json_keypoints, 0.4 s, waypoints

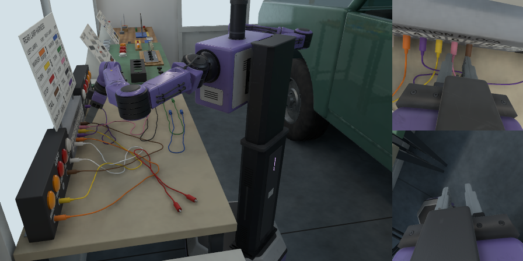R 399 -410 119, 42 0 -91, -1 -100 0, 30. L 423 461 70, 33 36 -87, 74 -68 0, 23. Base. Camera -648 1110 626, 56 -69 -46, -78 -63 0
{"right": {"points": [348.1, -410.1, 227.6, 399.2, -385.0, 119.0, 398.9, -435.1, 118.8]}, "left": {"points": [383.9, 417.3, 174.9, 439.3, 446.1, 70.2, 407.5, 475.2, 70.3]}, "base": [0.0, 0.0, 0.000]}

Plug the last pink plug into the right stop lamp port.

{"right": {"points": [348.5, -410.2, 227.4, 399.6, -385.1, 118.8, 399.2, -435.2, 118.6]}, "left": {"points": [427.9, 328.3, 196.0, 477.5, 318.5, 84.3, 461.4, 365.9, 84.2]}}
